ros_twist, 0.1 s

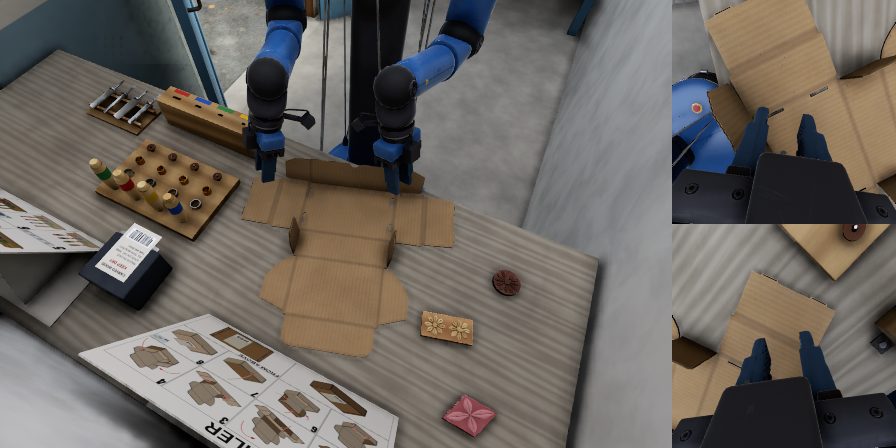R 447 -201 89, 21 -14 -97, -82 -57 -10, 32. L 438 102 92, 22 18 -96, 81 -58 7, 32. Base. Camera 960 52 770, -50 -9 -86, -16 99 -1

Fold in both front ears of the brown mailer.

right_twist: {linear: {x: -0.169, y: 0.039, z: -0.007}, angular: {x: -0.05, y: -0.50, z: -1.19}}
right_gripper: {position: 0.032}
left_twist: {linear: {x: -0.122, y: 0.122, z: 0.018}, angular: {x: -0.09, y: -0.59, z: 1.23}}
left_gripper: {position: 0.032}
cmd_vel: {linear: {x: 0.000, y: 0.000}, angular: {z: 0.00}}
